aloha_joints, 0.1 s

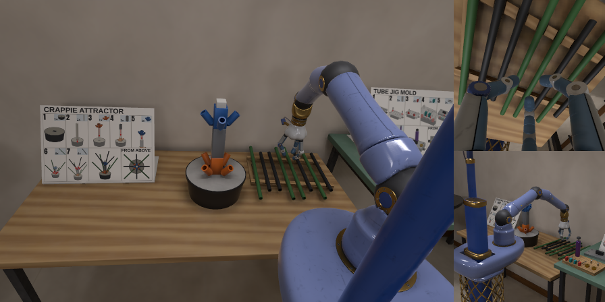R joints -1 64 -16 64 17 54 88, 653 -84 112, 1 -2 -100, -25 -97 1, 37, tips 0 -27 146, 23 13 147, -23 13 146. Torso joints 568. Base. Camera -218 419 704, 82 -20 -53, -19 -98 8
[-0.011, 1.118, -0.281, 1.116, 0.295, 0.937, 1.532, 0.26, 0.000, -0.027, 0.146, 0.023, 0.013, 0.147, -0.023, 0.013, 0.146, 0.568, 0.000, 0.000, 0.000]

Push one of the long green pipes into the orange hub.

[0.004, 1.180, -0.249, 1.086, 0.292, 0.899, 1.462, 0.26, 0.000, -0.027, 0.146, 0.023, 0.014, 0.147, -0.023, 0.013, 0.147, 0.568, 0.000, 0.000, 0.000]
